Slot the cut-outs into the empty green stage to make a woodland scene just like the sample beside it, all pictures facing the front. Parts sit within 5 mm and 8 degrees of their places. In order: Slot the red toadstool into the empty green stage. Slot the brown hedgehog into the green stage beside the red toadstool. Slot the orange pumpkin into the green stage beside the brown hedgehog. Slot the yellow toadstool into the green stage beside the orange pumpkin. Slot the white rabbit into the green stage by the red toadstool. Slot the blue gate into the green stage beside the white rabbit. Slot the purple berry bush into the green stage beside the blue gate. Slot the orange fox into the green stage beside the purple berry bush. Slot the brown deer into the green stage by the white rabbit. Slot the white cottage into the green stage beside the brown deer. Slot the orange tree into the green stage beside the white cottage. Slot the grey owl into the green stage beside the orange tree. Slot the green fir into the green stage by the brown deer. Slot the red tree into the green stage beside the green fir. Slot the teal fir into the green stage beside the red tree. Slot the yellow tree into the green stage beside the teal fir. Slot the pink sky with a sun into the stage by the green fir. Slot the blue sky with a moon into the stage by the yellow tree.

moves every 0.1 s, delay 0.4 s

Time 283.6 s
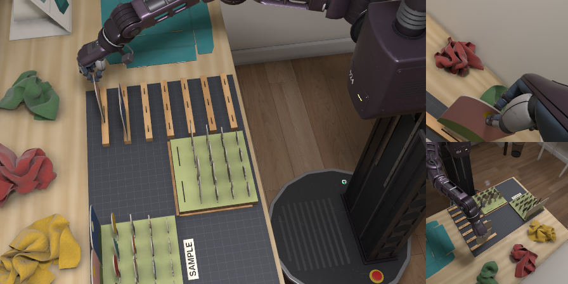C556 R424756472493600499401493485000t513533605i514545605m505537561r492533555l482533549e512706502

R509451490501501500500
R516461482501502500500m500500499r500501499
R526475472500502500500
R533488464500502500500e510476509
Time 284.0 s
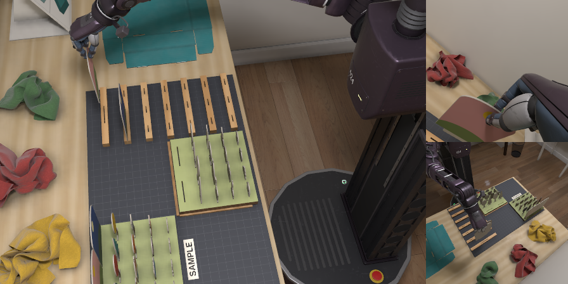C556 R425734472493600499401493487000t513534605i514545606m505537558r492533552l482533547e513695501

R538499459
R540507456500501500500
R541512455500502500500
R540515456
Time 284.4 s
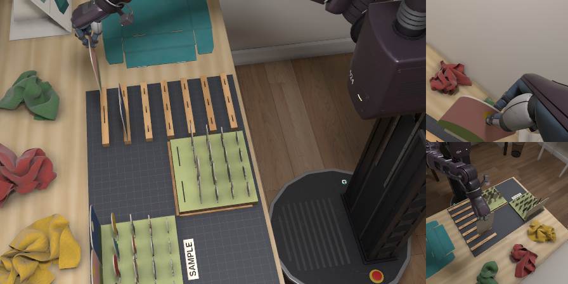C556 R431720464493600499401493490000t513534605i514545606m505537558r492534551l482533547e515686500

R540515456e502490485
R539516457500501499500e502491480
R539516457500502499500e501493476
R539518457e500496474
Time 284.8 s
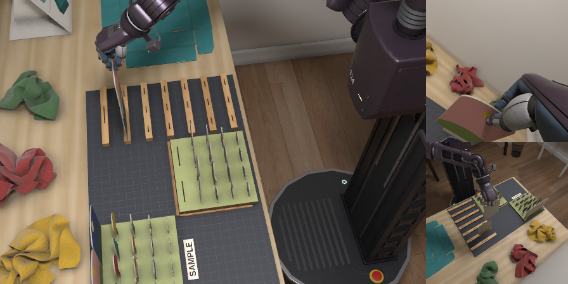C556 R446723448492600500401492492000t513534605i514545606m505537557r492534551l482533547e518679501

R538521458499502500500e499499471
R537525459e498503469
R534532462500502500500e497509467
R531538467e496514467
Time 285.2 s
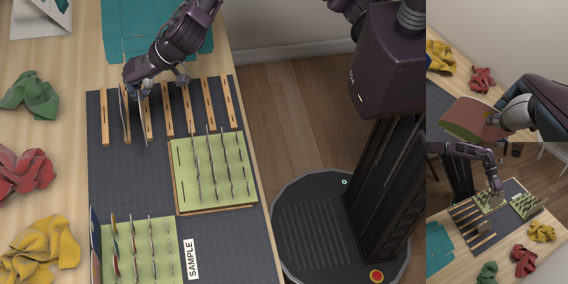C556 R461730432493600500400493494000t513534605i514545606m505537557r492534551l482533547e519676494

R523543475e495519472
R516543483e495520479
R508536492
R504527497
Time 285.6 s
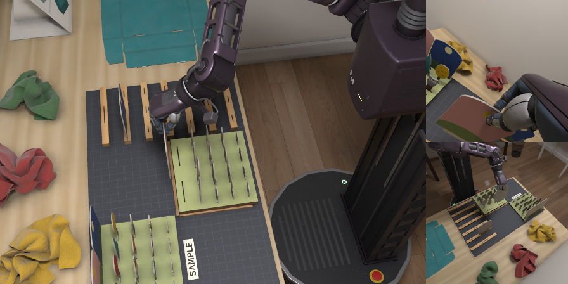C556 R474740417492600500400492496000t513534605i514545606m505537557r492534551l482533547e518677483

R501514499
R501505500
R501500500
hold
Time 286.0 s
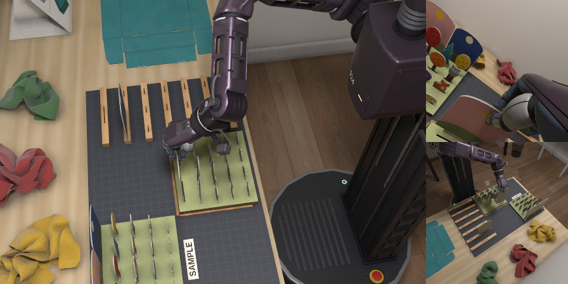C556 R480756411493600500400493496000t513534605i514545606m505537557r492534551l482533547e517684474

hold
hold
hold
hold
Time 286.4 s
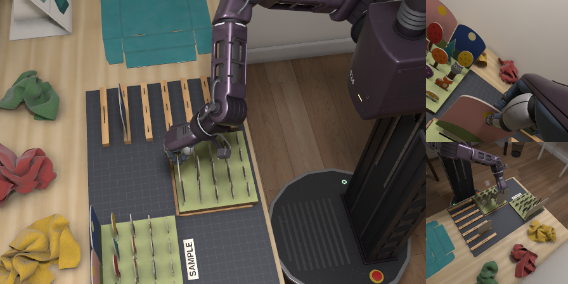C556 R480758411493600500400493496000t513534605i514545606m505537557r492534551l482533547e516687473

hold
hold
hold
R503502500499499500500
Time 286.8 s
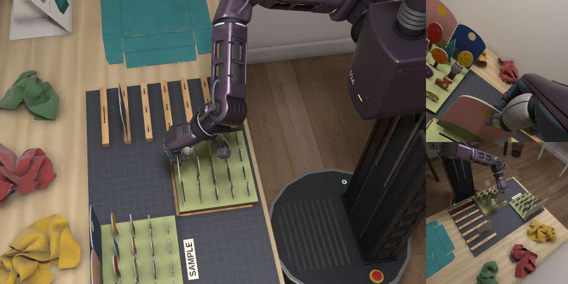C556 R480758411493600500400493496000t513534605i514545606m505537557r492534551l482533547e516687473

R505505500498498499500
hold
R503502500499499500500
hold
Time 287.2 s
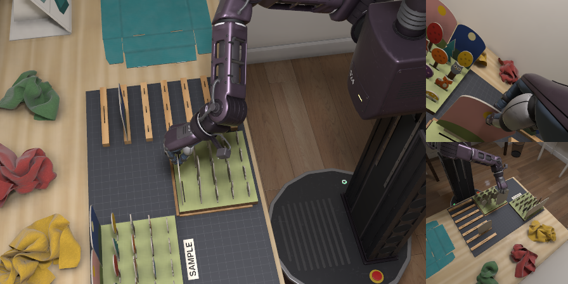C556 R480758411493600500400493496000t513534605i514545606m505537557r492534551l482533547e516687473

hold
R501499500
hold
hold
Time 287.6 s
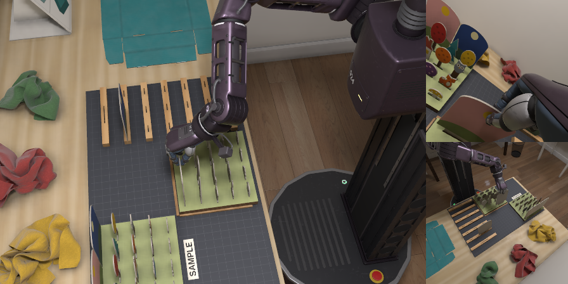C556 R481760411493600498400493494000t513534605i514545606m505537557r492534551l482533547e515687474

hold
R501500499
R501500499501500500500
R501501499
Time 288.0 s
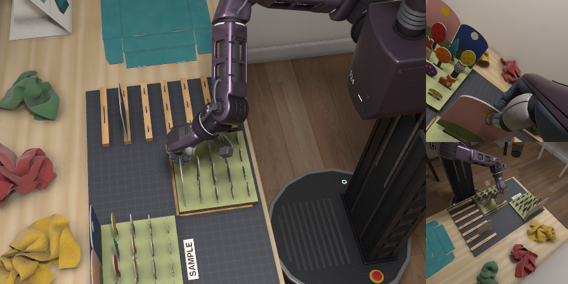C556 R481760411493600498400493494000t513534605i514545606m505537557r492534551l482533547e515687474

R501501499
R501502499
R501502499
R501502500
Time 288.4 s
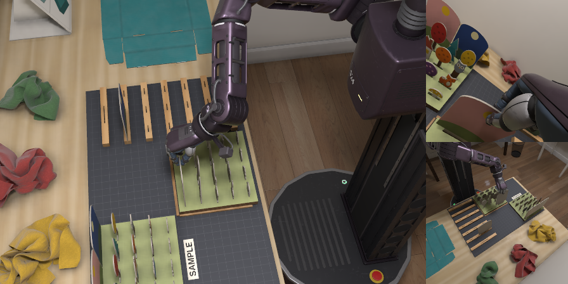C556 R481760411493600498400493494000t513534605i514545606m505537557r492534551l482533547e515687474

R501502500
R502502500
R503502499500500501500
R503502499
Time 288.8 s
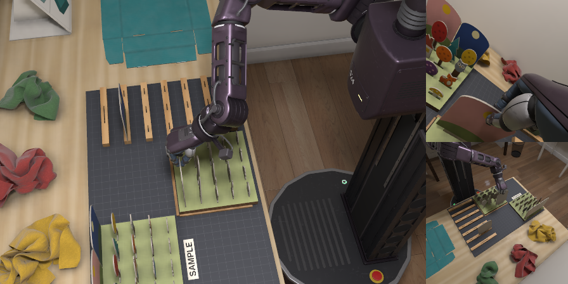C556 R481761411493600499400493494000t513534605i514545606m505537557r492534551l482533547e515688474

R502501500500500501500
hold
R501499500
hold
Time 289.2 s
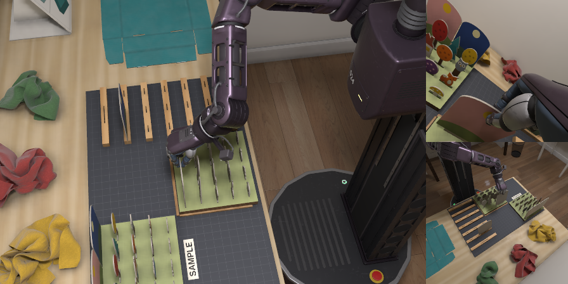C556 R481762411493600499400493494000t513534605i514545606m505537557r492534551l482533547e515689474

hold
R501504499
R501508499t501505498i501496498
R501508500t500502500i500499500
Rt500499500i500501500
Rt500496500i499503500
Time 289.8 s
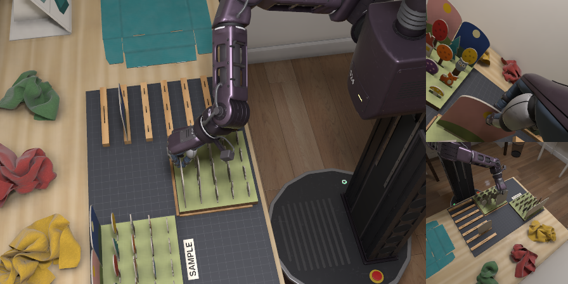C556 R481762411492600499400492494000t513534605i514545606m505537557r492534551l482533547e515689474

Rt500494500i499504500
Rt501491499i499510499m500500502r500500502l500500501
R501499499t500493499m500500504
Rt500497499i499505498r500500503l500499502
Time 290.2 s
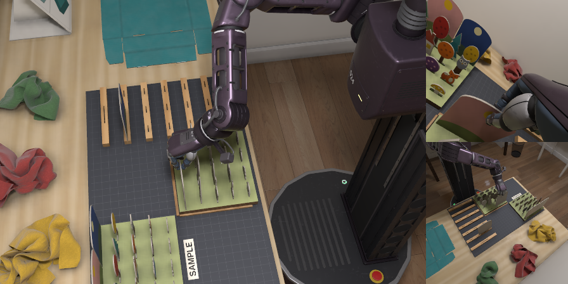C556 R481764411492600499400492494000t512534605i513547606m505537557r492534551l482533547e515690473

Ri500502500l500499502
Rt500501500m500500501r500500502l500500501
Rm500500501l500500501
Ri500499500
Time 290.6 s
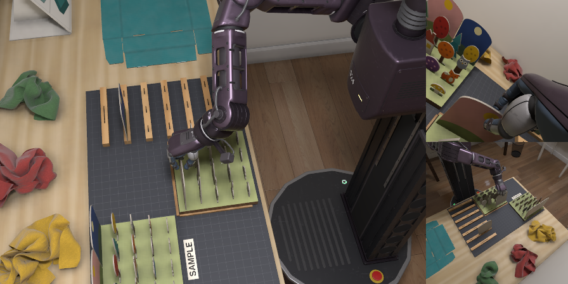C556 R481764411492600499400492494006t513526605i513551606m505537559r492534553l482533547e515690473

R501497500
R501489500
R501481500
R499476503500499500500
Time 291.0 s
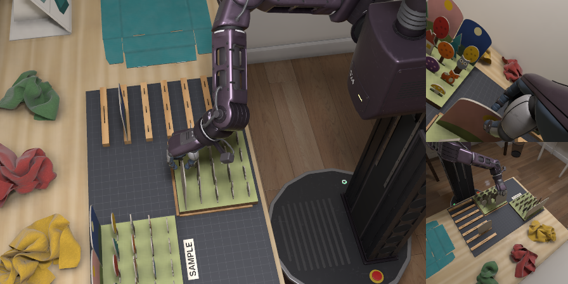C556 R481764411492600499400492494007t513525604i513554606m505537562r492534555l482533549e515690473

R495477508500498500500
R487483518500498500500
R479489528501498500500e496503532
R471495537501498500500e495510540
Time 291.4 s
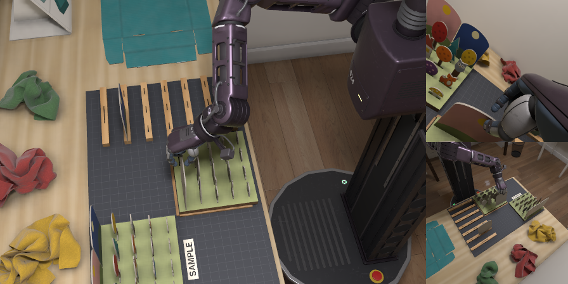C556 R481760411492600498400492494007t513526604i513553606m505537562r492534555l482532550e515688474

R467498542501497500500
R466499544
R467498544500498500500
R467498544500498500500e503504532
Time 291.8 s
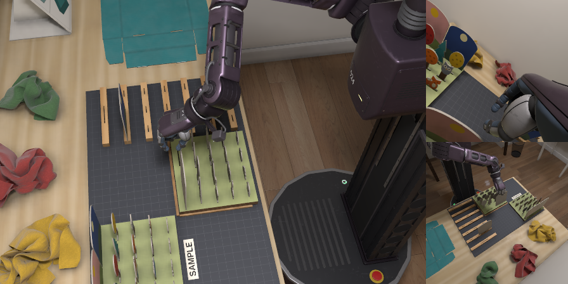C556 R475754419492600499401492491007t513526604i513553606m505537562r492534555l482532550e515686482

R466499544500497500500e504503528
R466499544e504505525
R467499543501498500500
R469501541
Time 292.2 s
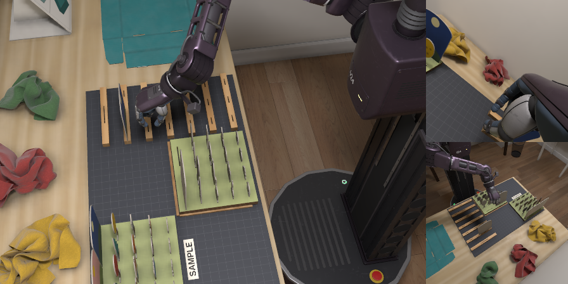C556 R462753436493600499401493488007t513526604i513553606m505537562r492534555l482532550e514689497

R473503536
R480508526
R488512516
R495510506
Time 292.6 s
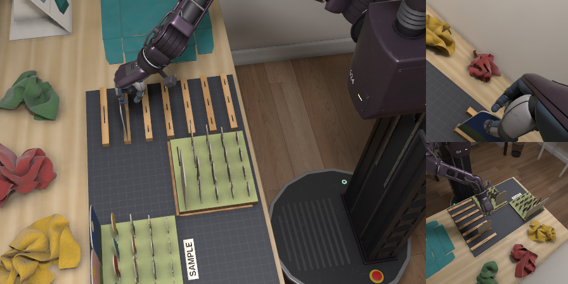C556 R448753453493600499401493485007t513526604i513553606m505537562r492534555l482532550e515691507

hold
hold
hold
hold
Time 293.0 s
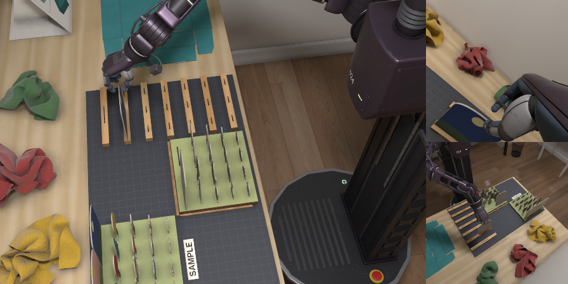C556 R441757463494600499401494485007t513526604i513553606m505537562r492534555l482532550e515696510

R501508499
R501516499
R501520499
R501517499e499507498
R501510499e500502498
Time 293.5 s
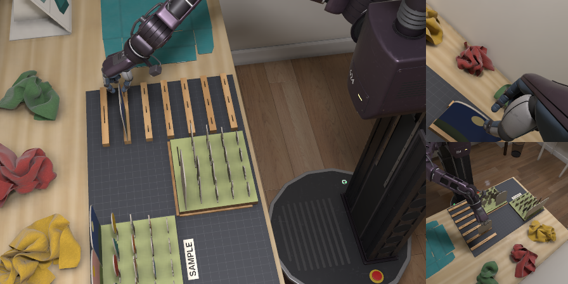C556 R440758463493600499401493485007t513526604i513553606m505537562r492534555l482532550e515697511

hold
hold
Rt500504500i501494500
hold
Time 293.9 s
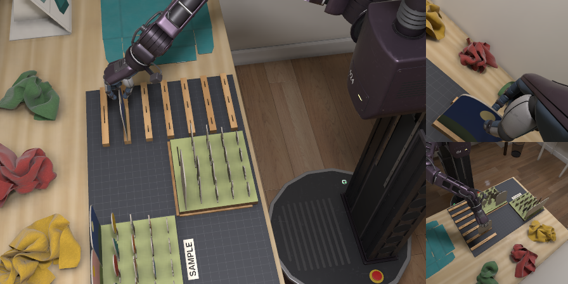C556 R440765463493600499401493485007t513526604i513553606m505537562r492534555l482532550e514700510

Rt500504500i501493500
Rt500504500i500493499
Rt500504500
Rt500504500i500496499
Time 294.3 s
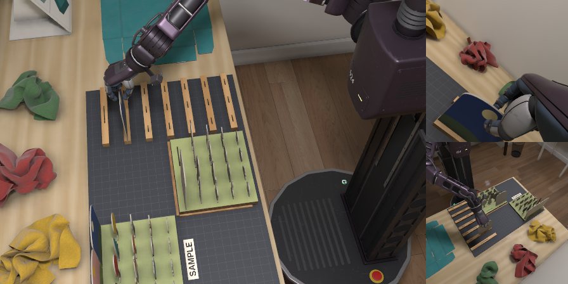C556 R440765463493600499401493485004t513527604i513551606m505537562r492534555l482532550e514700509

R501498499t500501500i500499500
R501489499t500504498i501495498m500500499r500500499l501501499
R502480499m500500497r500500498l501501498
R506475496500501500500t500505499i501494498
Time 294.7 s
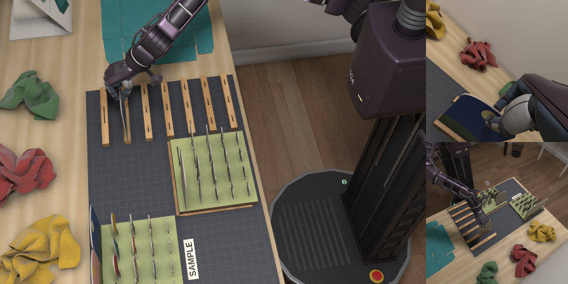C556 R440765463493600499401493485000t513531605i514544606m505537562r492534555l482532550e514700509

R512476492500503500500m500500497r500500498l500500498
R523482484500504500500t501505499m500500498r500500498
R534488476500504500500l500500499
R543493469500504500500e503483496
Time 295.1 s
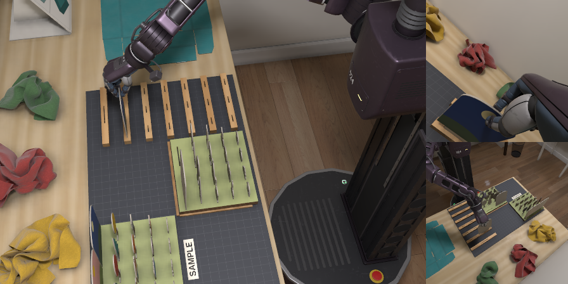C556 R441761463493600499401493485000t513531604i514543605m505537560r492534554l482533548e515699510

R547495467500504500500e501485491
R548497466500504500500e500486487
R547497467500504500500
R542501470
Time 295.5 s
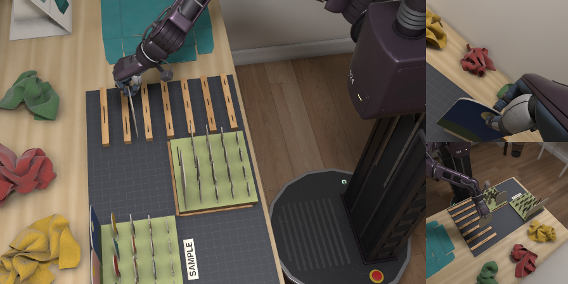C556 R450755456493600499401493490000t512532605i514543605m505537558r492534552l482533547e516693511

R535505475
R523512484
R512515492
R504512497
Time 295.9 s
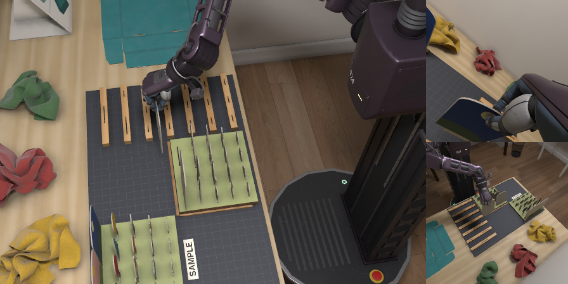C556 R468753444492600500400492495000t512532605i514543605m505537558r492534552l482533547e516688506

hold
hold
hold
hold
